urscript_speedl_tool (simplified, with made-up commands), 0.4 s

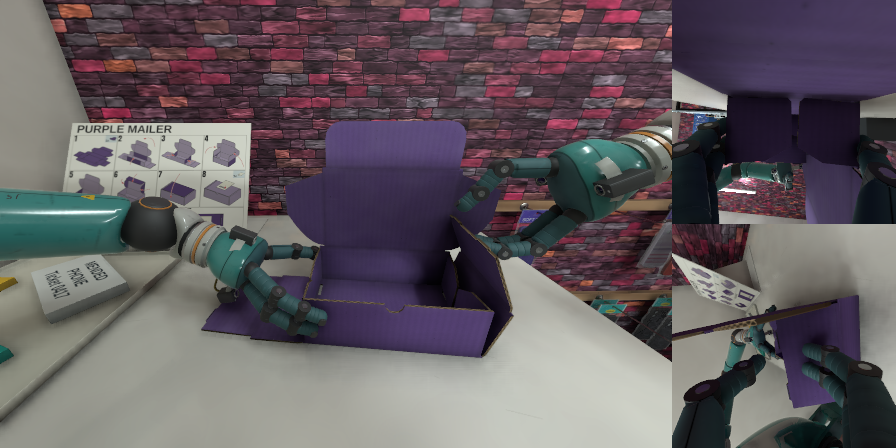R 181 109 264, -85 50 13, 48 86 -18, 40, tips 0 -29 146, 12 28 147, -12 27 147. L -27 205 260, 92 37 -7, 8 -1 100, 126, tips 0 84 140, 12 -63 147, -12 -63 150. Base. Camera 251, 0 39 92, 100 0 0

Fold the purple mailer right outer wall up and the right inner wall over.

right: speedl(in_tool([-0.042, -0.009, 0.055, 0.17, 0.02, -0.41]), a=5)
right: rq_move(172)
right: set_thumb([0.000, 0.000, 0.000])
right: set_index([0.000, 0.000, 0.000])
right: set_middle([0.000, 0.003, -0.002])
left: speedl(in_tool([0.000, 0.000, 0.000, 0.00, 0.00, 0.00]), a=5)
left: rq_move(22)
left: set_thumb([0.000, 0.000, 0.000])
left: set_index([0.000, 0.000, 0.000])
left: set_middle([0.000, 0.000, 0.000])
set_base([0.000, 0.000, 0.000])
